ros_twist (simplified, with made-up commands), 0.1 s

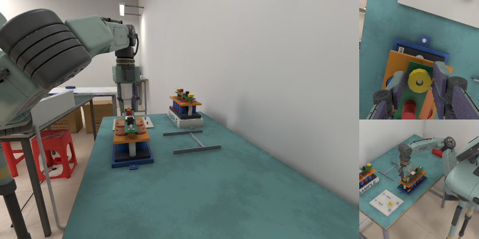R 563 91 127, 0 0 -100, 96 27 0, 34. Camera 550 -599 284, 29 91 -29, 96 -29 2

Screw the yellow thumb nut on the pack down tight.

twist: {linear: {x: 0.000, y: 0.000, z: 0.000}, angular: {x: 0.01, y: 0.00, z: 2.17}}
gripper: {position: 0.036}
